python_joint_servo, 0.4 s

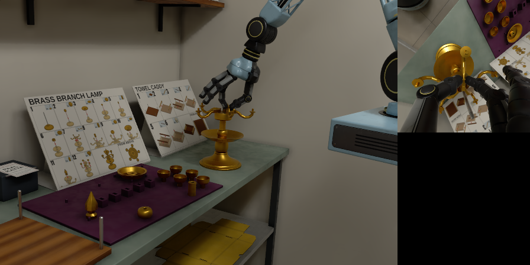R joints 28 23 30 124 -5 17 -54, 661 19 237, 31 16 -94, 50 81 30, 2, tips 0 -14 175, 30 94 176, 0 11 177, -30 95 176. Torso joints 558. Camera -275 1194 476, 66 -72 -23, -73 -68 5
arm.servo_j([0.491, 0.405, 0.517, 2.172, -0.095, 0.300, -0.939])
arm.gripper.move(0.002)
arm.move_thumb(0.000, -0.014, 0.175)
arm.move_index(0.030, 0.094, 0.176)
arm.move_middle(0.000, 0.011, 0.177)
arm.move_ring(-0.030, 0.095, 0.176)
torso.move(0.558)

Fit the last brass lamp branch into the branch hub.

arm.servo_j([0.499, 0.417, 0.523, 2.175, -0.094, 0.291, -0.948])
arm.gripper.move(0.000)
arm.move_thumb(0.000, 0.007, 0.164)
arm.move_index(0.030, 0.094, 0.177)
arm.move_middle(0.000, -0.019, 0.159)
